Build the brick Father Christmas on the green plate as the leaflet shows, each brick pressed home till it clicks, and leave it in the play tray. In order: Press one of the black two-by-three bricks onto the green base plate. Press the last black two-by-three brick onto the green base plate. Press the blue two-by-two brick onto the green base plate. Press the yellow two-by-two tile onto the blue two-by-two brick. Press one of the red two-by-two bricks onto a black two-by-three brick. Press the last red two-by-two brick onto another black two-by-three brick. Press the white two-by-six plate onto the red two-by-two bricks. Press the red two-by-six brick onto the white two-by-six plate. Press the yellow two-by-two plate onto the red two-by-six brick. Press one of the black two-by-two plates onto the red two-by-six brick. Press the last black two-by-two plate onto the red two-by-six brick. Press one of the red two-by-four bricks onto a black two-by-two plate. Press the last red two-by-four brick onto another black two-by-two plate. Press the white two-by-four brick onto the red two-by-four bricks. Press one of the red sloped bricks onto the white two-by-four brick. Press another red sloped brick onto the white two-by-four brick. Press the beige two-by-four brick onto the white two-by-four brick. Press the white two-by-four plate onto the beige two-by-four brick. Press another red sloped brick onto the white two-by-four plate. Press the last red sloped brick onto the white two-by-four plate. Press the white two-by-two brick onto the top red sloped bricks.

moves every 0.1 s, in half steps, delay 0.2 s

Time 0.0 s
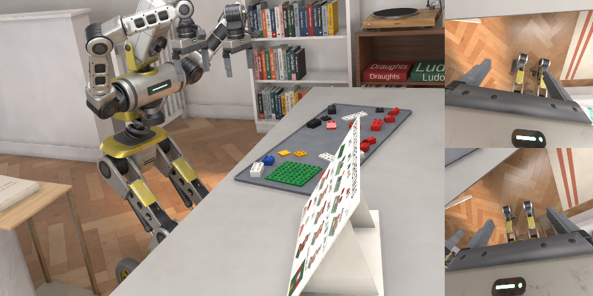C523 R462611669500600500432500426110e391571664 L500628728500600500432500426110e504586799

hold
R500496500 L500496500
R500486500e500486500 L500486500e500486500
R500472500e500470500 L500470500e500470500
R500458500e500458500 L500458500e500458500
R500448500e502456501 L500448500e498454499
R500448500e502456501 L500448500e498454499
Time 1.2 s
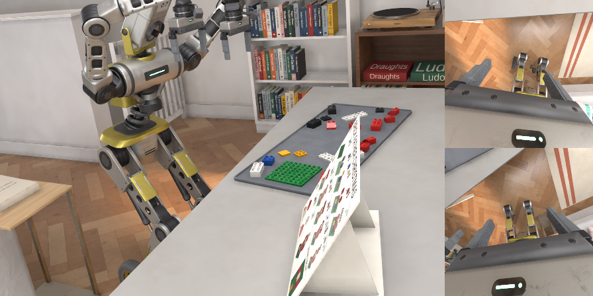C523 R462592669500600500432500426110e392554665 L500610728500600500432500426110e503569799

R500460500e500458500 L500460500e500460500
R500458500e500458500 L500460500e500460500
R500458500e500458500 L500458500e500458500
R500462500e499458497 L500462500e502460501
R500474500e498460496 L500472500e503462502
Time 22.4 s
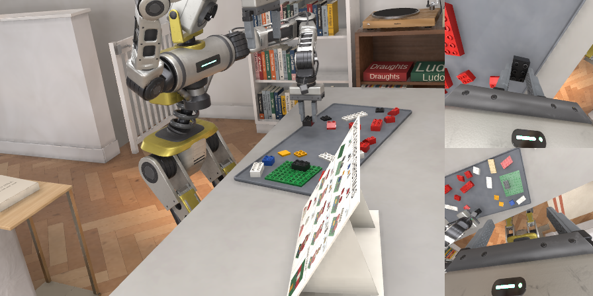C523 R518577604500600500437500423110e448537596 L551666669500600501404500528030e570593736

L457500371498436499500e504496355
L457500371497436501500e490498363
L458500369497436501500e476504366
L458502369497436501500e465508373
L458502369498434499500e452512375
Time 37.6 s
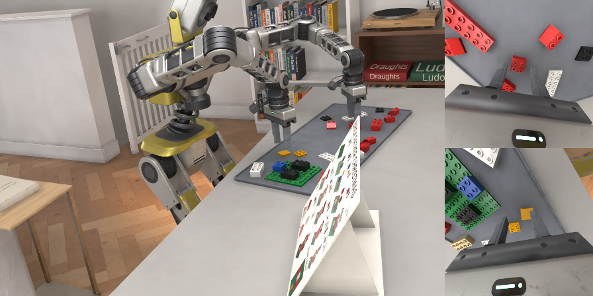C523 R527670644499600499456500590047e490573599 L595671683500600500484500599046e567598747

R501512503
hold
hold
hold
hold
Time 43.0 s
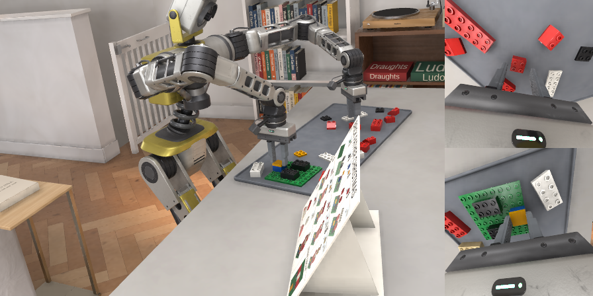C523 R521674614500600500421500561031e474579576 L595672683500600500484500599046e567598747

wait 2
R500500500500500500515 L501510498
L502520497
L501528498
L501528498
L500522500
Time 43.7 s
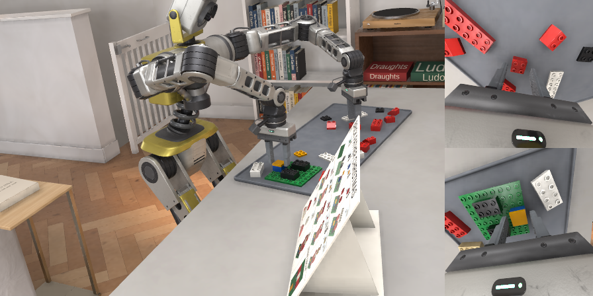C523 R521674614500600500421500561046e474579576 L595675683500600500484500599046e567599746

L500514500
hold
hold
L500500500500502500460
L500500500500502500460
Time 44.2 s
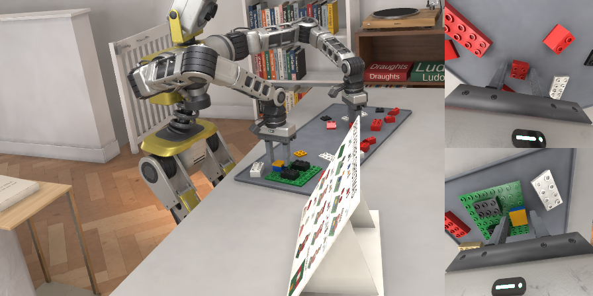C523 R521674614500600500421500561046e474579576 L595678683500600500484500599046e567600745

L500500500500500500465
hold
hold
hold
R500488500 L494488491500498500500
R498474499 L481474477500492500500
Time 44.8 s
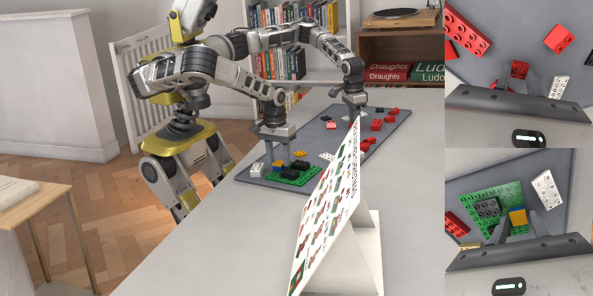C523 R521674614500600500421500561046e474579576 L595678683500600500485500599030e567600745

R492454493500502500500 L459452447500484500500
R482444480500506500500 L438440420500476500500e515476455
R459454452500512500500 L424450402500472500500e521476431
R435476426500520500500 L418472396502470501500e521480415
R422492408500524500500 L417490394501468503500e518488401
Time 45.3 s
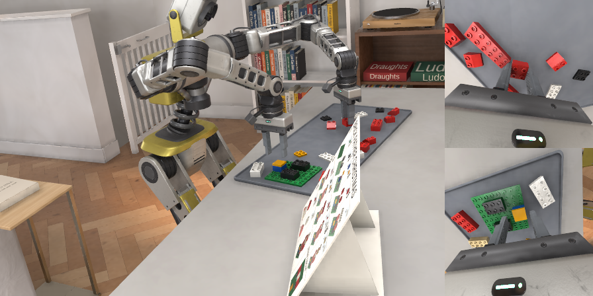C523 R517663609500600500424500565046e466573572 L583667667501600500469500595030e570596736

R416498403500526500500e375534440 L417498394499468502500e511492397
R413500400499526502500e364556443 L417500394498468499500
R411502399499528502500e361560460 L417500394498466499500
R415502402500526500500e363554480 L417500394499466502500
R419502406500526500500e377554495 L418502396499468502500
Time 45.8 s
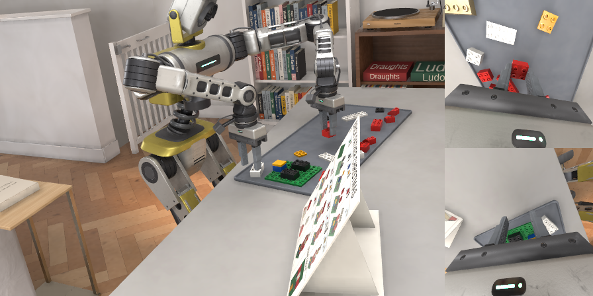C523 R495662584500600500441500581046e432581558 L561666639501600500443500582030e572593708

R437502427499520502500 L418500396500468500500
R458502454499512502500 L424500402498470499500
R481508477499506502500 L442506425498476499500
R495512492 L462512451499484502500
R500510500 L484518476
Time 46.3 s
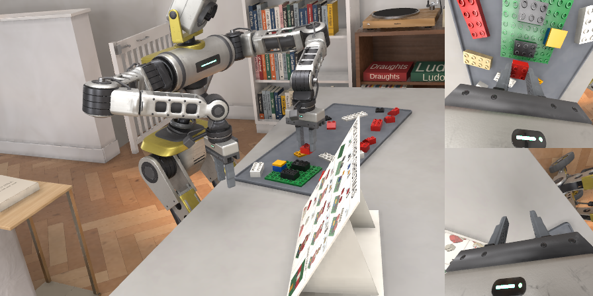C523 R480663567500600500454500589046e411589559 L540667613500600500422500562030e564595680

L495520492
L500514500498500499500
hold
hold
hold
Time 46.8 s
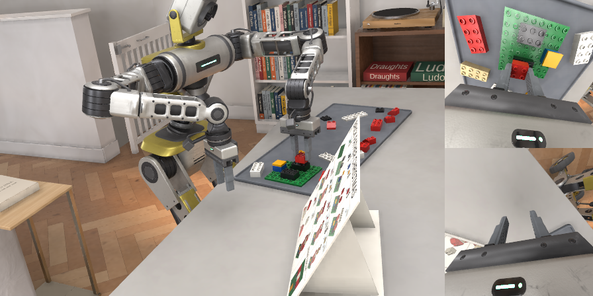C523 R480664568500600500454500589046e411590558 L538670611500600500421500561030e562598677

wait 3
L500502500
L500504500500502500500
L500506500
L500508500
L500512500
L500514500
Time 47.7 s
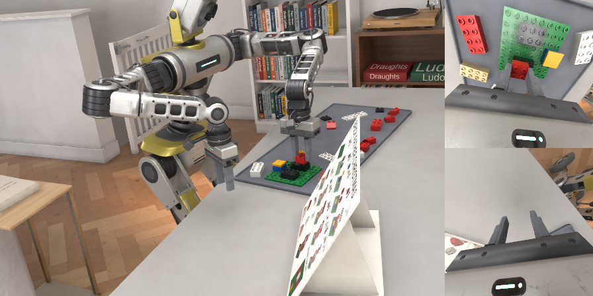C523 R480664568500600500454500589046e411590558 L539671611500600500421500562030e562599677

L500518500
R501502498 L500520500
L500516500
hold
L500508500e498498496
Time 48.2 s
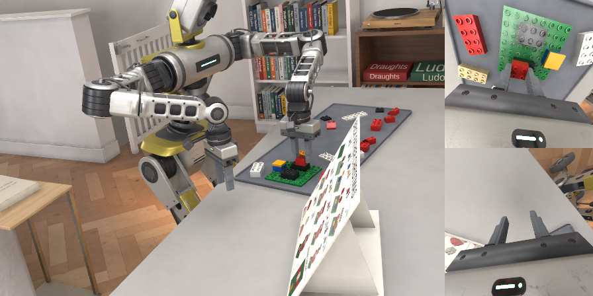C523 R480664568500600500454500589046e411590558 L539672611500600500421500562030e562599677

L500502500e498492496
L500500500
hold
hold
hold
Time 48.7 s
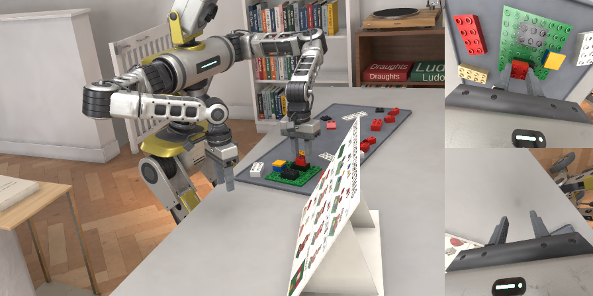C523 R480664567500600500454500589046e411590559 L539672611500600500421500562030e562598677

L500500500500500500516
hold
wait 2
L500498500
L500488500
L502474501
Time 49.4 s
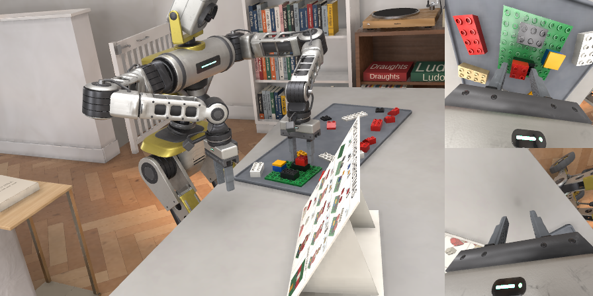C523 R480664567500600500454500589046e411590559 L538672611500600500421500562046e562598677

L502460501
L507454504
L531468514
L562488528500496500500
L592500544500494500500
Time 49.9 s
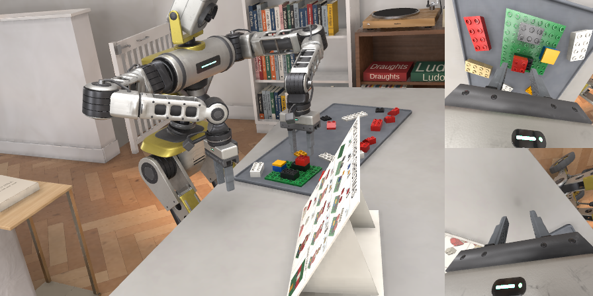C523 R480664567500600500454500589046e411590559 L540663611500600500421500562046e563594680

L612502554500494500500e530496567
L621500559500494500500
L622500557500494500500
L622504557
L614508555501496498500
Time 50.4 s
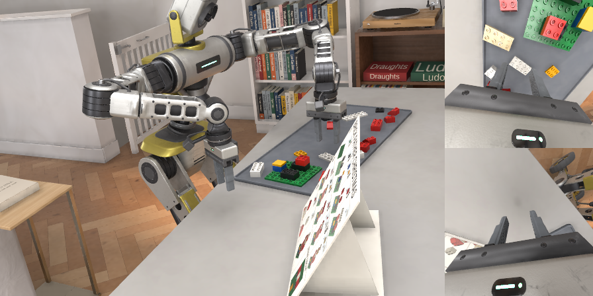C523 R480664568500600500454500589046e411590559 L570663626500600499418500557046e570594697

L588524544501494498500e507512527
L560540529e504518509
L529540513e501514498
L510530503e500512496
L500512500
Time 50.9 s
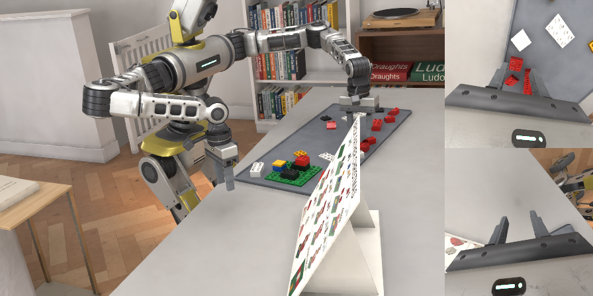C523 R480664567500600500454500589046e411590558 L590670635500600500416500555046e572599703

hold
hold
hold
hold
L500510500
L501520498
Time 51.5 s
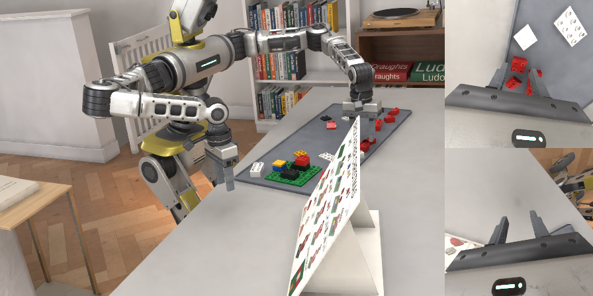C523 R480664567500600500454500589046e411590558 L590671635500600500416500555046e572599703

L501528498
L498528499
L497522501
L500514500
hold
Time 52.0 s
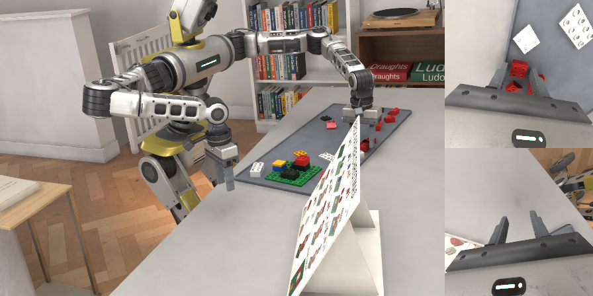C523 R480664567500600500454500589046e411590558 L590678635500600500416500555046e572602702

hold
L500500500500500500460
L500500500502500501460
L500500500502500501465
L500500500500500500500
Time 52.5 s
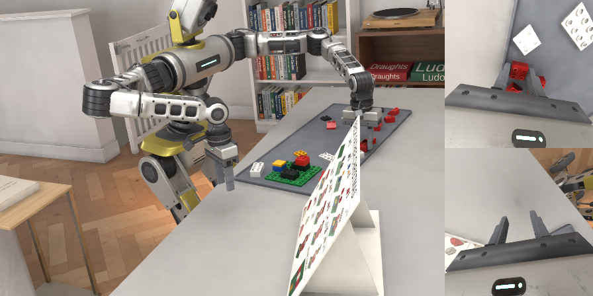C523 R480664568500600500454500589046e411590558 L590678635500600500416500555030e572603702

hold
hold
L500488500
L500472500
L498446499
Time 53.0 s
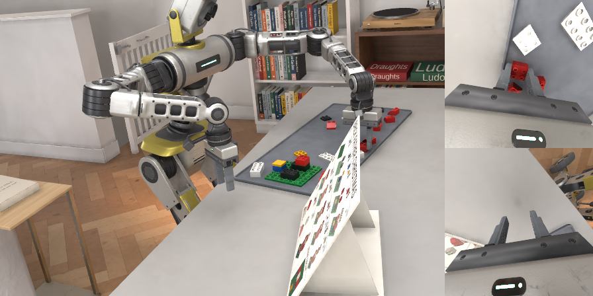C523 R480664567500600500454500589046e411590558 L590678635500600500416500555030e572603702

L493426496
L469430481500502500500e498462496
L442450465e494466480
L411476446502504501500
L393492433
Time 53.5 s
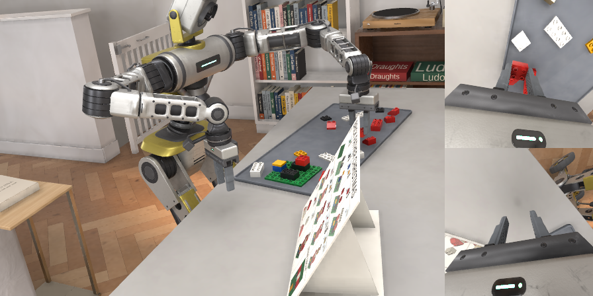C523 R480664568500600500454500589046e411590558 L584662632500600500417500555030e571595701

L385500428500504500500
L382502428500506500500e472494427
L382500428499506502500e464492420
L384500430499504502500
L385502431499504502500
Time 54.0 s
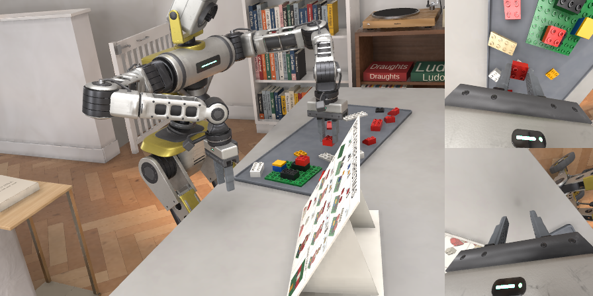C523 R480664567500600500454500589046e411590559 L554661613500600501419500559030e565593683

L391508434500504500500
L416524446498504499500
L444540466
L473540483e482518480
L491528495e492508490
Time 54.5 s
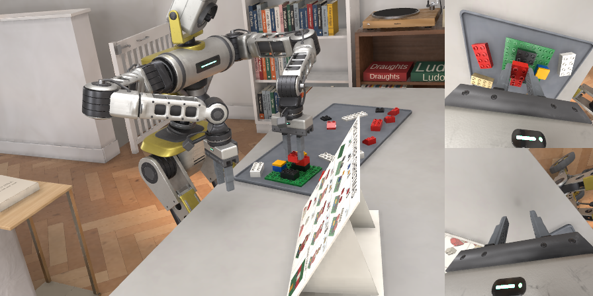C523 R480664567500600500454500589046e411590559 L529666598500600500421500561030e553597665

L501514498
hold
hold
hold
hold
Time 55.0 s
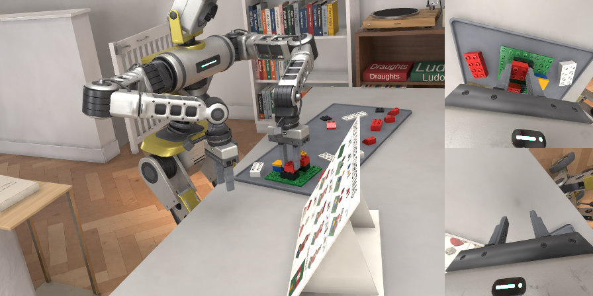C523 R480664567500600500454500589046e411590558 L528670597500600500421500561030e552599664

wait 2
L499502502
L501504503
L502506501
L500506500
L498510499
L500516500
L500520500
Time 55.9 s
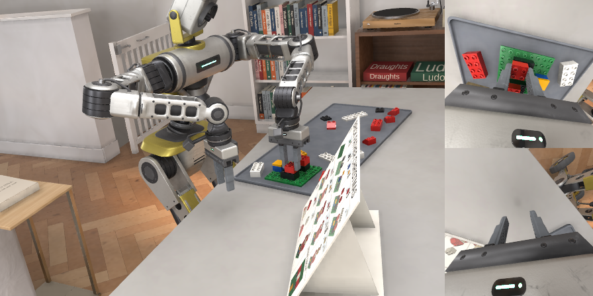C523 R480664568500600500454500589046e411590558 L529671598500600500421500561030e552599664

L500524500
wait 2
L500516500
L500510500
L500508500
hold
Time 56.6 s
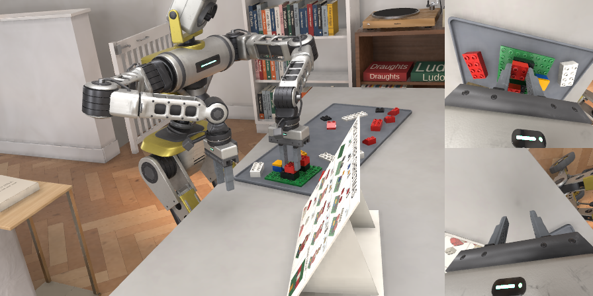C523 R480664568500600500454500589046e411590558 L529671598500600499421500561030e552600664

hold
L500502500
L498496499
hold
L500498500
L500502500
L500506500
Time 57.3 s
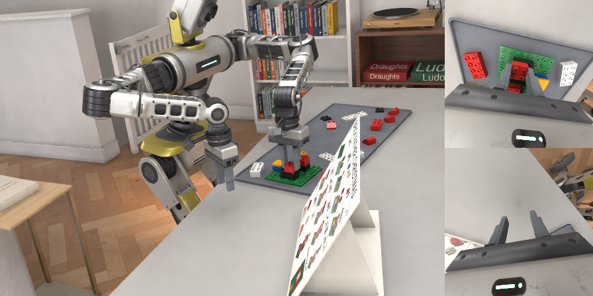C523 R480664567500600500454500589046e411590558 L528670598500600500421500561030e552599664

L500510500
L500514500
L500518500
L500520500
hold
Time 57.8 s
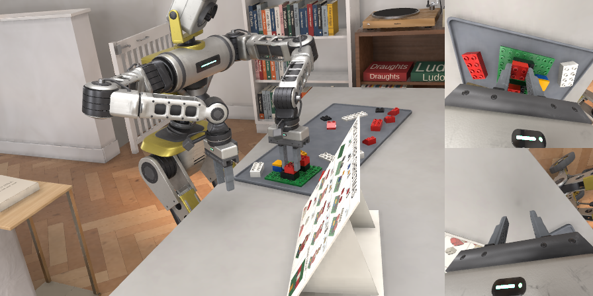C523 R480664568500600500454500589046e411590559 L528672598500600500421500561030e552600664

hold
L500508500
L500502500
L500500500
hold
hold
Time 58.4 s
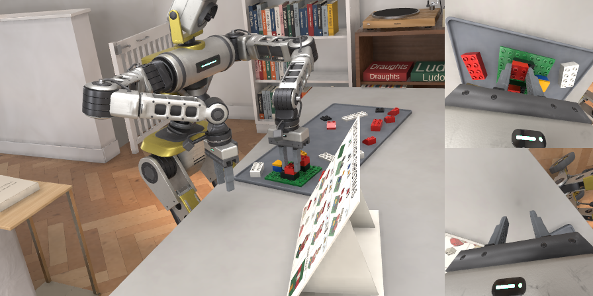C523 R480664567500600500454500589046e411590558 L528672598500600500421500561030e552600664

L500500500500500500516
hold
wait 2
L500494500
L500482500
L504466505
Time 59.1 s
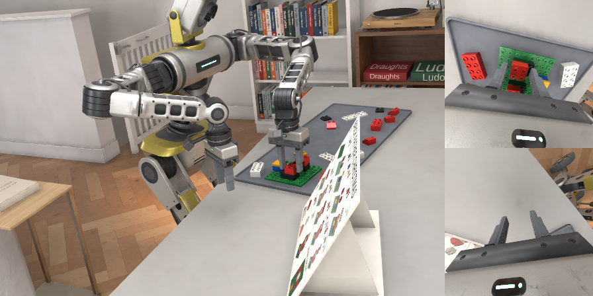C523 R480664567500600500454500589046e411590558 L528672598500600500421500561046e552600664

L510456515500502500500e515468518
L526462539502506501500e532468540
L546480570502510501500e551480566
L561494596500512500500e563486592
L569500610500514500500e564490611
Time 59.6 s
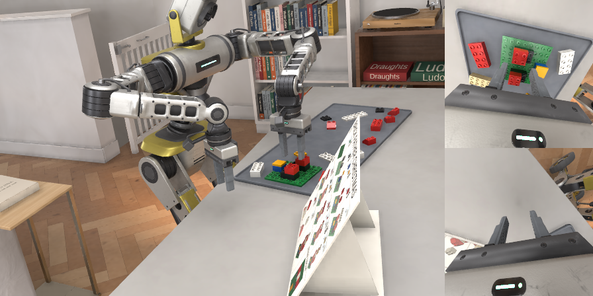C523 R480664567500600500454500589046e411590558 L535663608500600500424500565046e558594672

L572500614500516500500e553492617
L573500615502516501500e543496622
L573500615502514501500e530494624
L574500613500514500500
L574502613501516498500
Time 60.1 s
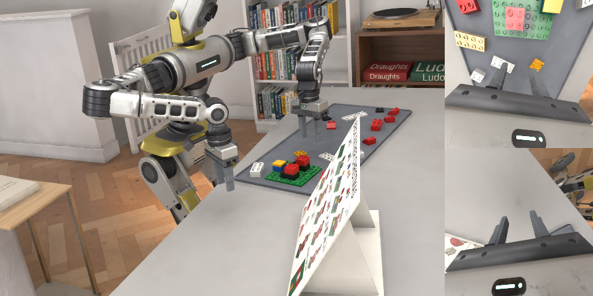C523 R480664567500600500454500589046e411590558 L553663635500600500433500574046e572592704

L573500615503516499500
L573500615502514501500e487504618
L573500615500514500500e476502617
L573502615501514498500
L572502614503514499500
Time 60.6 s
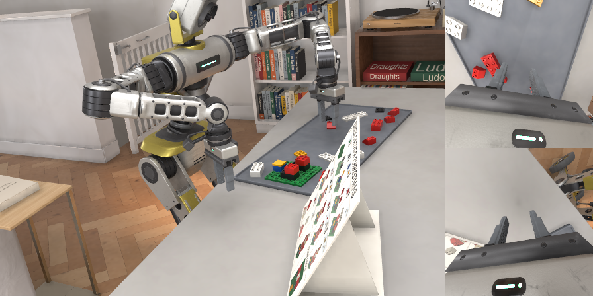C523 R480664568500600500454500589046e411590558 L574663669500600499445500583046e570593737

L574500613502516501500
L574500613500516500500
L572502614501514498500
L571504611501514498500
L561516593501514498500
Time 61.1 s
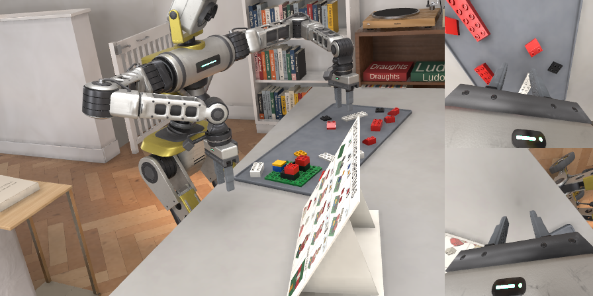C523 R480664568500600500454500589046e411590558 L592663696500600500455500589046e559598760

L543534568500510500500
L526542539
L511534516501502498500
L502520501
hold
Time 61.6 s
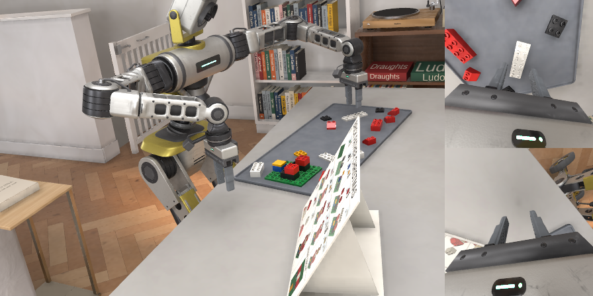C523 R480664567500600500454500589046e411590558 L602670712500600500462500592046e555600765

hold
L500500500
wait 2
L500512500
L500524500
L500534500
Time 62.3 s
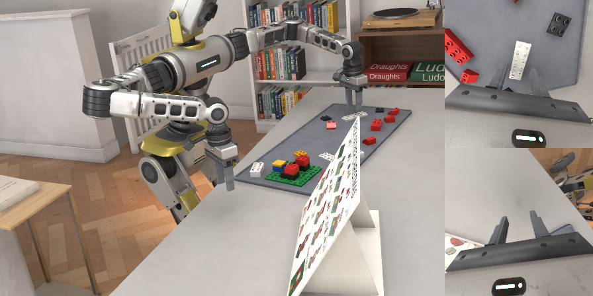C523 R480664567500600500454500589046e411590558 L602672712500600500462500592046e555601765

L501534498
L500526500
L500516500
L500508500
hold
